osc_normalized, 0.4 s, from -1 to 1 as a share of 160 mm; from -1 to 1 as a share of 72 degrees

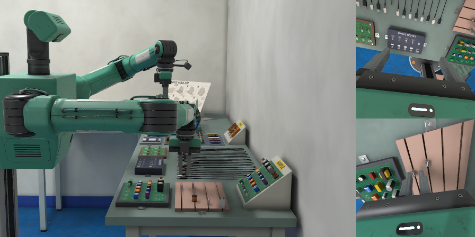R 552 18 72, -1 -1 -100, 100 -8 -1, 15. L 483 282 293, 0 0 -100, 0 -100 0, 110. Camera 486 -1586 503, 3 99 -15, 100 -2 1

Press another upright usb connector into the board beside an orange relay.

[0.181, 0.024, -0.136, 0.003, -0.001, -0.003, 0.73, -0.001, -0.001, 0.001, 0.000, 0.000, 0.000, -1.00]
